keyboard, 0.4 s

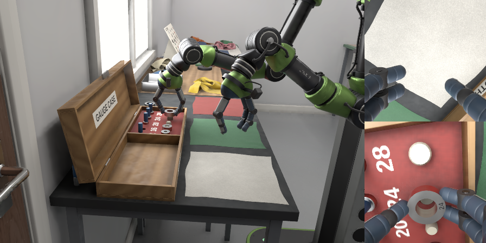R -36 403 1139, 0 100 -1, 99 0 -11, 33, tips 0 -26 145, 12 24 147, -12 25 146. L 151 332 820, 1 100 0, -89 0 -45, 44, tips 0 31 146, 12 -30 146, -12 -30 147. Base. Camera 464, 1 36 93, 100 -3 0

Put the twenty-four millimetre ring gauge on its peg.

R> d2 f2 w1 l1 x14 L> x1
